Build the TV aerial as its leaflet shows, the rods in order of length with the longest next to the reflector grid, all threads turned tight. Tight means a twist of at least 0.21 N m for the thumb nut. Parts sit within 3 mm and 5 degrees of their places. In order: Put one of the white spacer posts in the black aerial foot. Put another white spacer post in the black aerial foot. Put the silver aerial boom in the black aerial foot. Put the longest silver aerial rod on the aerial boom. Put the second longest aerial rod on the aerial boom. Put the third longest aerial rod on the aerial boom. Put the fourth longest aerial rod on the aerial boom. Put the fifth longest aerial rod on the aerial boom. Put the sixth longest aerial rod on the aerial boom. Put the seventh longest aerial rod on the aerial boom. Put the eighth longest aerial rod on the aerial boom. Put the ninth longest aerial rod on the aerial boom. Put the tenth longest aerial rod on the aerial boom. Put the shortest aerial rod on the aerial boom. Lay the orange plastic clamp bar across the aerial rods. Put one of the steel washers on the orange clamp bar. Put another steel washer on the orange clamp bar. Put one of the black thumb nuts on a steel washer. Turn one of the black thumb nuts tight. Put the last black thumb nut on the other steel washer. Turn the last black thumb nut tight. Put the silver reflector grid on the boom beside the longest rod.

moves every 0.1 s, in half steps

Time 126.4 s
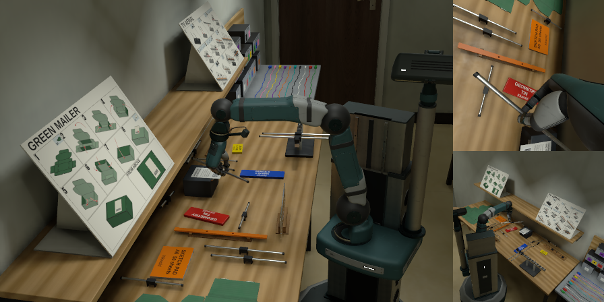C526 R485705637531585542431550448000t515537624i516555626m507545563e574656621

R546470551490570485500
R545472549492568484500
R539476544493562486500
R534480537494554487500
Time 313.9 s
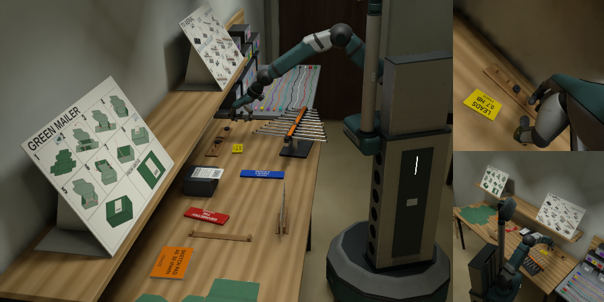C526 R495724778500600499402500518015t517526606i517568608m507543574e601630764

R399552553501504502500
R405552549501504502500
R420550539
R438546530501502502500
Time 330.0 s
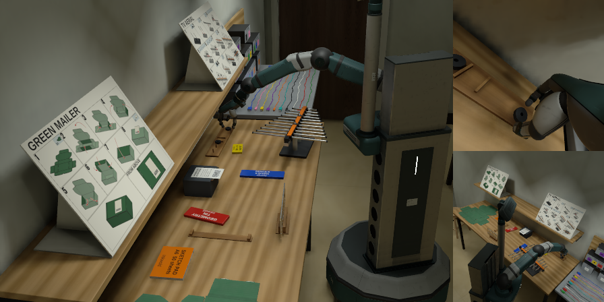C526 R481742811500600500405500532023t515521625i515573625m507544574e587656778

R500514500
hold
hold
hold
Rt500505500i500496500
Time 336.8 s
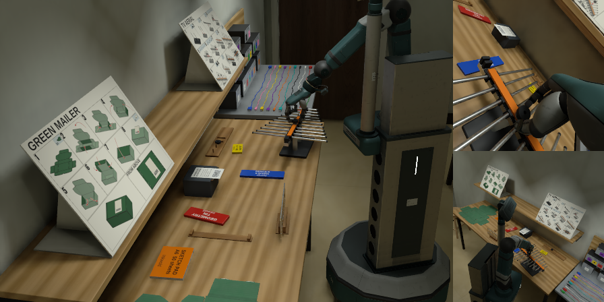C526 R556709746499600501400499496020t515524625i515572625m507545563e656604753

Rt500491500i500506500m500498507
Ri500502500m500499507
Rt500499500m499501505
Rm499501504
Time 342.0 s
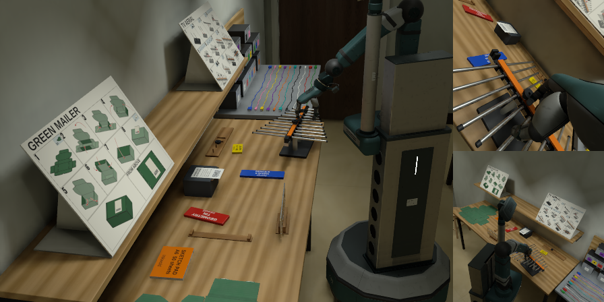C526 R568709747500600500400500498030t515515625i514576625m506543574e668604753

R491500465500490500500
R479500473500492500500i501500500
R473500482500494500500i500503500
R468500492500498500500i499506501
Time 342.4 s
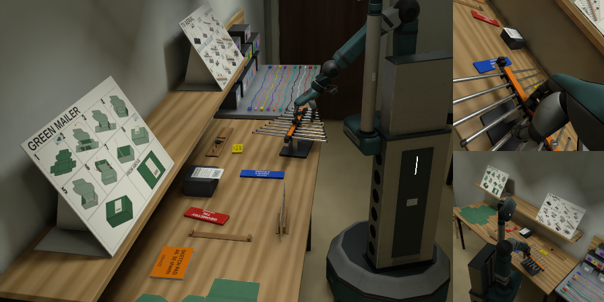C526 R564709742500600500400500492028t515515625i516572625m506544574e664604753

R469500504500502500500i499507501
R473500518500506500500i499508501
R482500527500508500500i498507500
R496500534500510500500i498505500
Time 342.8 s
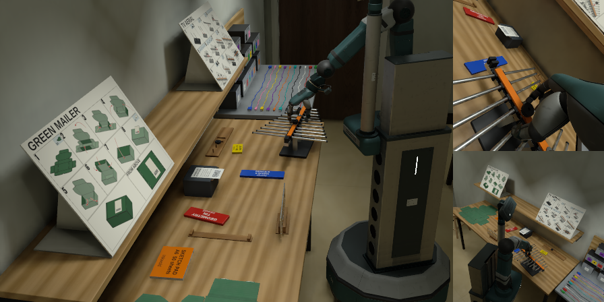C526 R559709745500600500400500496032t515515625i516581626m506544574e659604753

R509500532500510500500i498501499
R521500527500508500500
R527500518i499497500
R532500508i500495500
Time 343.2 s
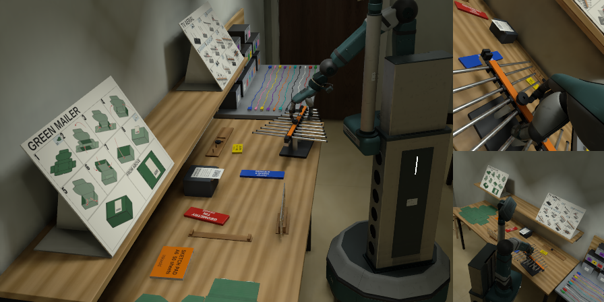C526 R563709750500600500400500501034t515515625i513585625m506544574e663604753

R533500495500498500500i501494500
R527500482500494500500i502492500
R518500473500492500500i503492500
R504500466500490500500i503494500
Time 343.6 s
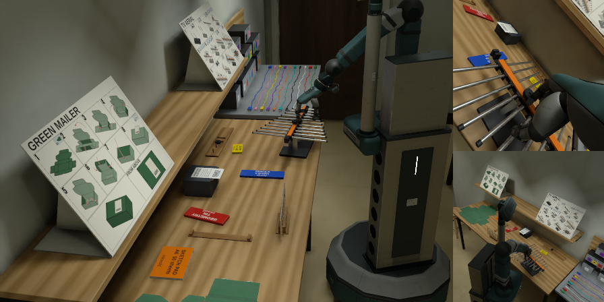C526 R568709747500600500400500497030t515515625i515576625m506543574e668604753

R491500465500490500500
R479500473500492500500i500501500
R473500482
R468500492i499505501
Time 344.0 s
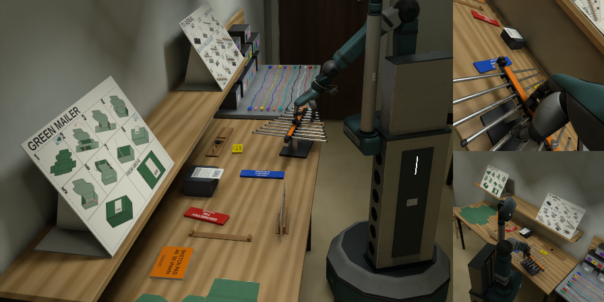C526 R564709742500600500400500493028t515515625i516573625m506544574e664604753

R469500504500502500500i499507501
R473500518500506500500i499507501
R481500525500508500500i498507500
R484500523
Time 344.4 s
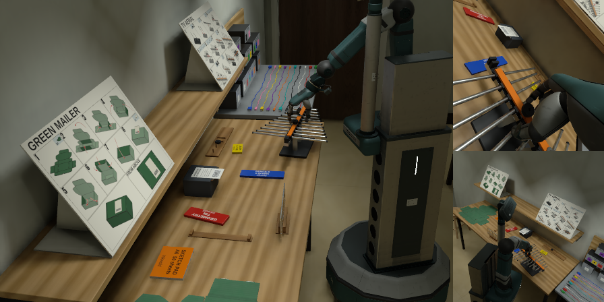C526 R559709745500600500400500496032t515515625i515581626m506544574e659604753

R486500512
R491500504i500498500
Ri501497500
R498500501
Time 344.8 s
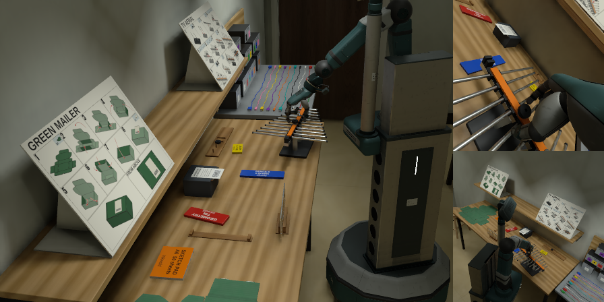C526 R558709746500600500400500496031t515515625i515579626m506544574e657604753

hold
R501500502
R513498513500504500500
R524498522498508501500
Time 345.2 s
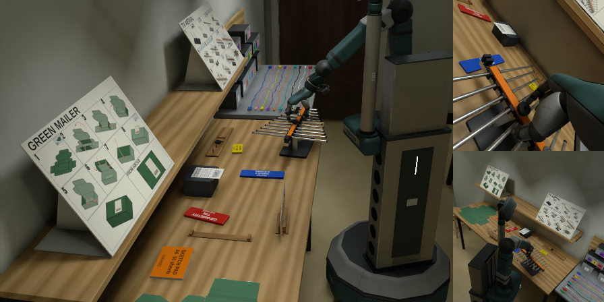C526 R559709748500600500400500498031t515515625i515579626m506544574e658604753

R530498523
R533502517500504500500
R532500505i500495500
R533500495500498500500i500493500
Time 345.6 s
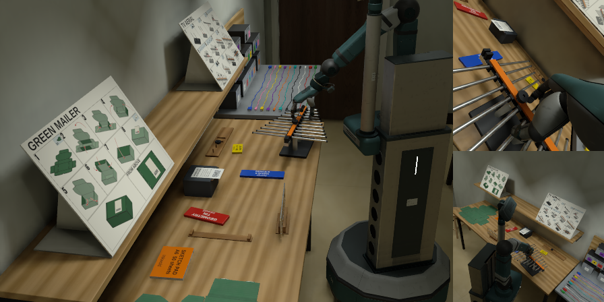C526 R565709750499600500400499501033t515515625i514583625m506544574e664604753

R528500481502494499500i501492500
R520500472502490499500i502493500
R504502466500490500500i502496500
R492502467500490500500i501499500
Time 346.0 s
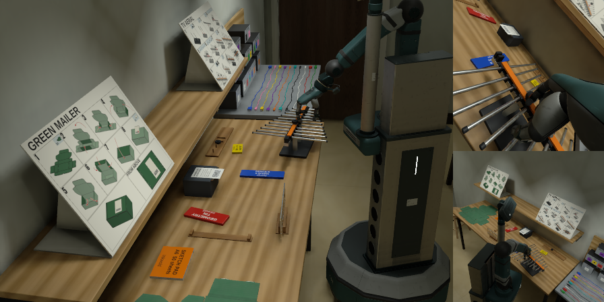C526 R568709745499600500400499495029t515515625i515575625m506543574e668604753

R481500475i500502500
R473500482499496498500i500504500
R468500492i500506500
R467500505500502500500i499507500
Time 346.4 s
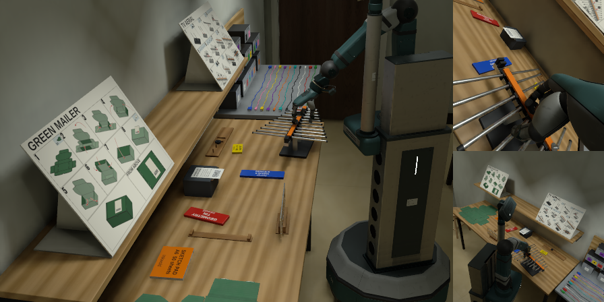C526 R563709742500600500400500493029t515515625i516574625m506544574e662604753

R473500518500506500500i499508500
R482500527500508500500i498507500
R495500532501508502500
R509500532501508502500
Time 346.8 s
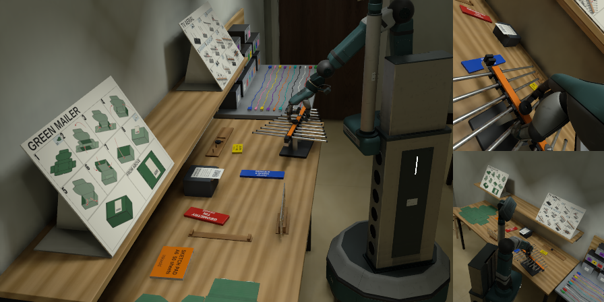C526 R560710747500600500400500498033t515515625i515583625m506544574e659604753

R521500527500508500500i500498500
R527500518i500495501
R531500506i500494501
R533500495500498500500i501492500
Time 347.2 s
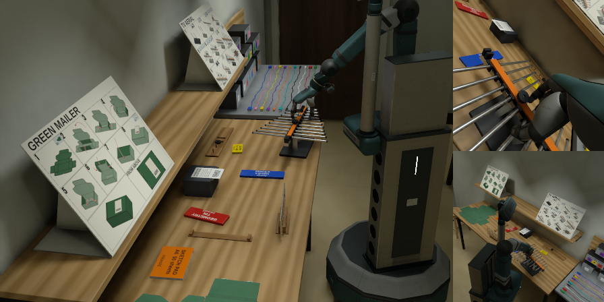C526 R565709750500600500400500501034t515515625i513584626m506544574e664604753

R528500484500494500500i502491500
R518500473500492500500i503491500
R505500465500490500500i503493500
R493500464500490500500
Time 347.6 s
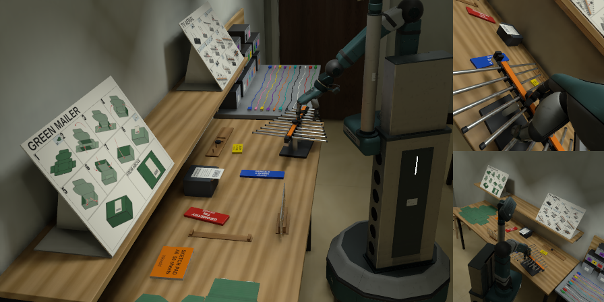C526 R568710745500600500400500496029t515515625i516574626m506543574e668604753

R479500473500492500500i500502500
R473500482i499504500
R468500492i499506500
R469500504500502500500i499508500
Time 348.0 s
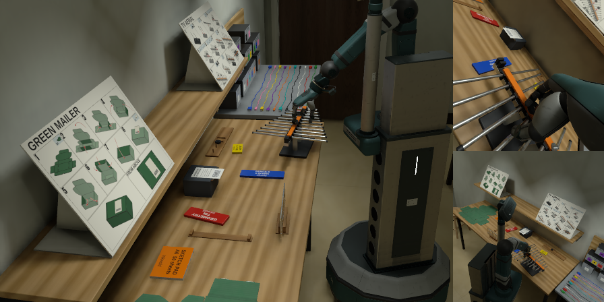C526 R563710742500600500400500493028t515515625i516574625m506544574e662604753

R473500518500506500500i498508500
R482500527500508500500i498507500
R495500532500508500500i498504500
R508500533500508500500
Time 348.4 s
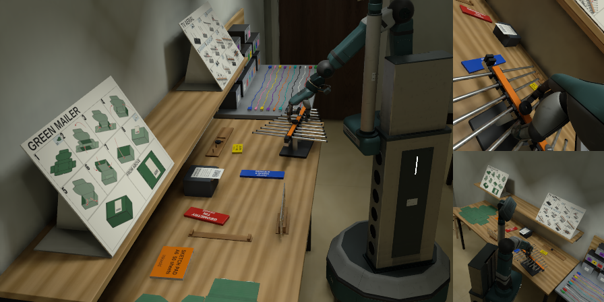C526 R560710747500600500400500498033t515515625i514582625m506544574e659604753

R521500527500508500500i499499500
R528500517i500497500
R532500508i500496500
R531500496500498500500i501494500
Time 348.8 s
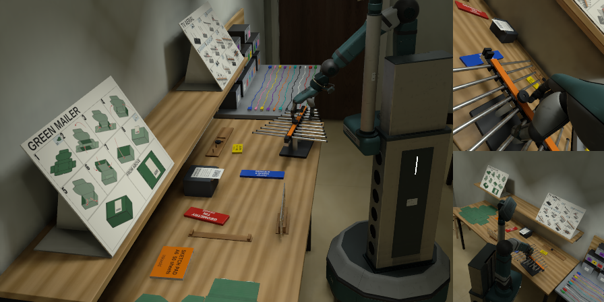C526 R565710750500600500400500501034t515515625i513584625m506544574e664604753

R528500484500494500500i502493500
R518500473500492500500i503492500
R505500465500490500500i503492500
R492500460500488500500
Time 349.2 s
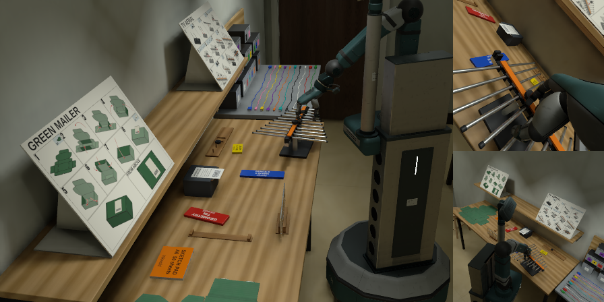C526 R568710746500600500400500496029t515515625i515575625m506543574e667604753

R480500463500490500500i501498500
R472500468500492500500i501501501
R464500486i500503501
R462500504500502500500i499503500
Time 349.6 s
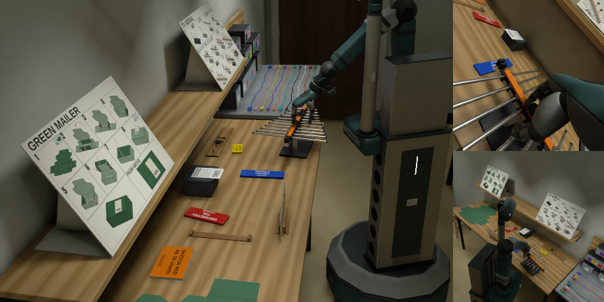C526 R562710741500600500400500491029t515515625i516576626m506544574e661604753

R467500522500508500500i499503500
R477500530500510500500
R490500524
hold
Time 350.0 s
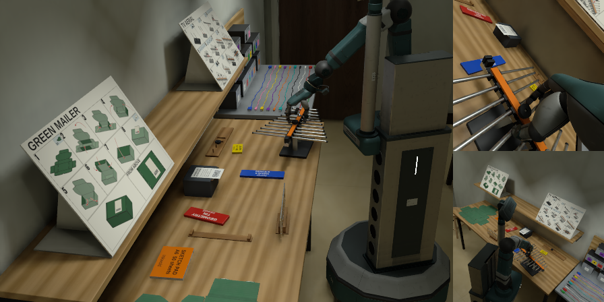C526 R557710746500600500400500496031t515515625i515578626m506544574e657604753

hold
hold
R497500499513480506500t500506500i500494500
R497504495530458509500
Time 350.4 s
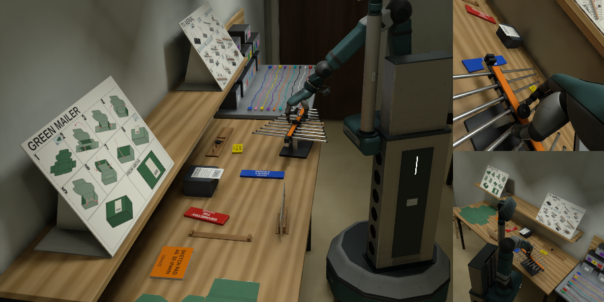C526 R557710746497600506401498487027t515518625i515576626m506544574e657604753

R497506492539444512500i500494500
R499506491541444514500t500503499i500496499
R500506493535452513500t501510498i501489498m500500498
R498504494528464510500t500501500i500499500m500500501
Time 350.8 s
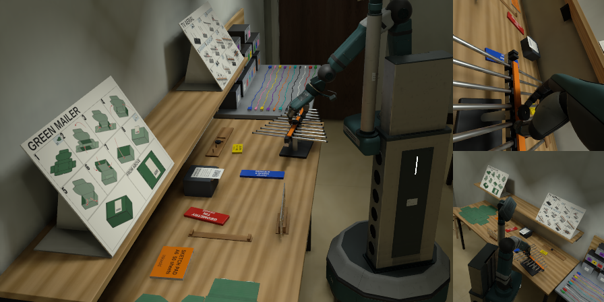C526 R556711746482594529412498452016t516525623i516568625m506543573e657604753

R499504496517478503500m500500501
Ri499504501
Ri499502500
hold
Rt500505500i500493500
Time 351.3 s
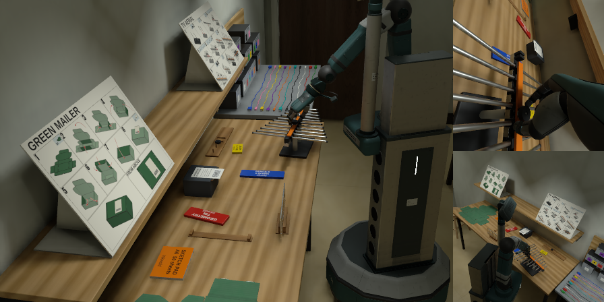C526 R556711745480592533415500447020t515522624i515572626m506543574e656604753

Ri500494500
Rt500505500i500494500
Rt500504500i500498499
Rt500504499i501494498
Rt501513496i502484495m500500497
Rt502522493i504476492
